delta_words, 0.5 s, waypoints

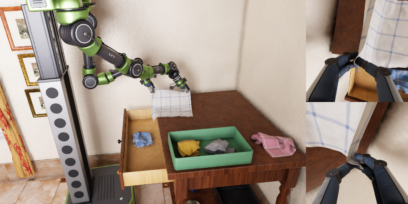R 214 665 1557, 48 70 53, -28 -45 85, 0, tips 0 -4 145, 12 4 147, -12 0 146. L -32 665 1555, 41 87 28, 10 27 -96, 0, tips 0 3 141, 12 -4 144, -12 -4 143. Base. Camera 1542, -2 43 90, 100 5 0

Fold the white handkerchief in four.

R right 1 down 2 away 5 tipaway 0t500531479i500474485m500478487 L left 1 down 3 away 5 tipaway 1t500481487i500517490m500516492 B500500500
